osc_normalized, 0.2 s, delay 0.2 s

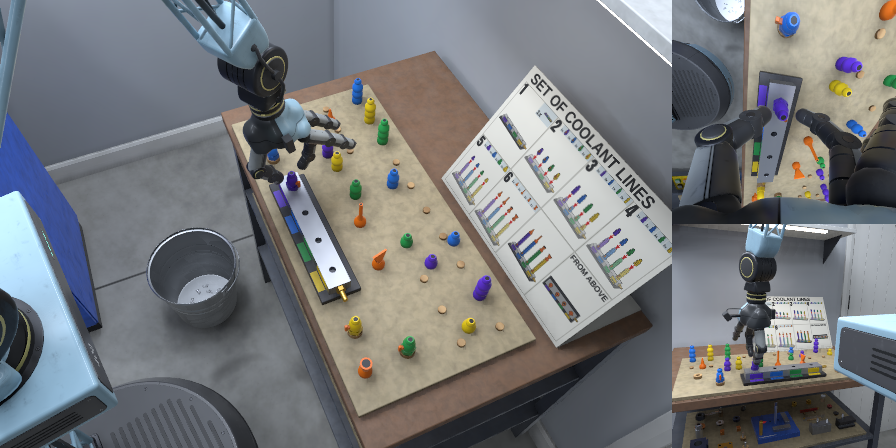R 603 192 106, 15 -1 -99, 99 -4 15, 32, tips 0 -29 176, 30 125 157, 0 27 178, -30 124 157. Base. Camera 297 -450 957, 30 47 -83, 84 -54 0

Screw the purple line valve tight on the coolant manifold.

[-0.004, -0.008, -0.006, 0.004, -0.007, 0.463, 0.57, 0.000, 0.000, 0.000, 0.000, 0.000, 0.000, 0.000, 0.000, 0.000, 0.000, 0.000, 0.000, 0.000, 0.000, 0.000]
